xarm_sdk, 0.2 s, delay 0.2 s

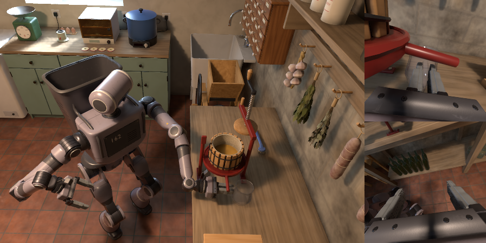R 320 -323 129, 46 59 -67, 73 -68 -10, 94. L 733 202 88, 74 67 -8, 67 -74 -1, 16. Camera 1098 -531 1195, -52 54 -66, 70 71 3
right.set_servo_cartesian([320.3, -323.2, 128.5, -171.6, -47.6, 40.7])
right.set_gripper_position(850)
left.set_servo_cartesian([733.2, 202.3, 88.2, -173.4, -85.6, 35.4])
left.set_gripper_position(141)

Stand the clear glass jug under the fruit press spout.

right.set_servo_cartesian([320.2, -323.2, 128.5, -171.6, -47.6, 40.7])
left.set_servo_cartesian([724.3, 174.2, 90.5, -173.5, -85.7, 34.6])
left.set_gripper_position(0)
